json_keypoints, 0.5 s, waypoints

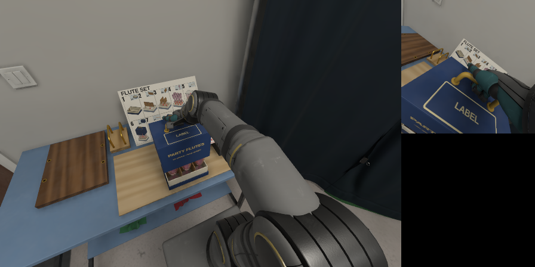R 425 23 1105, 6 19 -98, 100 -4 6, 0, tips 51 82 67, 19 39 47, 5 38 45. Base. Camera 13 124 1512, 64 -30 -71, -42 -91 0
{"arm": {"points": [417.8, -0.1, 1222.9, 415.3, 23.3, 1104.8, 435.2, 22.5, 1105.9], "thumb": [50.6, 82.0, 66.7], "index": [19.2, 39.0, 47.4], "middle": [4.5, 37.6, 45.0]}, "base": [0.0, 0.0, 0.000]}

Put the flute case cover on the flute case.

{"arm": {"points": [418.2, 0.8, 1159.1, 415.3, 23.3, 1040.9, 435.2, 22.5, 1041.9], "thumb": [51.6, 81.7, 67.0], "index": [19.3, 40.5, 46.0], "middle": [4.5, 39.0, 44.0]}, "base": [0.1, -0.1, 0.000]}
